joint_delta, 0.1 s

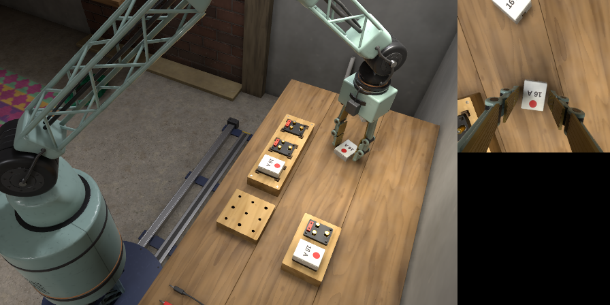R joints 48 45 86 0 49 -24, 621 -644 32, 0 0 -100, -40 -92 0, 68. Torso joints 50. Base. Camera -238 -691 886, 58 32 -75, 48 -88 0

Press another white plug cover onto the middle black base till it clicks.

R500500500500500495471 B500500500
